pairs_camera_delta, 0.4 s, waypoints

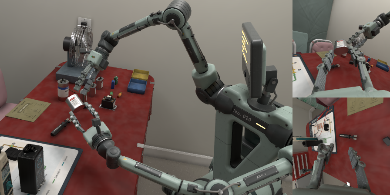R -271 -37 1153, -47 88 -11, 25 25 94, 51. L -247 53 1034, -57 -58 58, 81 -53 26, 51. Camera 734, 14 -87 -48

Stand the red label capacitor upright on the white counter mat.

R: position x=+5 y=-2 z=-59 rotation rx=-16.8 ry=-14.9 rz=-9.8 | L: position x=+0 y=+0 z=-1 rotation rx=+0.1 ry=+0.0 rz=+0.1 grip=-12
